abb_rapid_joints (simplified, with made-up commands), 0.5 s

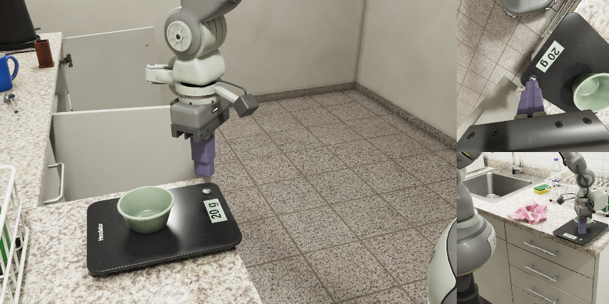R joints 4 46 0 102 -1 32 -4, 524 -37 65, 0 0 -100, 0 100 0, 0. Torso joints 273. Camera 197 478 428, 42 -77 -48, -88 -47 -2
MoveAbsJ [4.3,45.6,0.2,102.5,-0.8,32.2,-3.5], v10, fine, tool0;
g_MoveTo 0.0;
Set_torso [272.9];

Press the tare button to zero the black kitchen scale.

MoveAbsJ [4.3,47.4,0.2,102.1,-0.8,30.3,-3.5], v30, fine, tool0;
g_MoveTo 1.4;
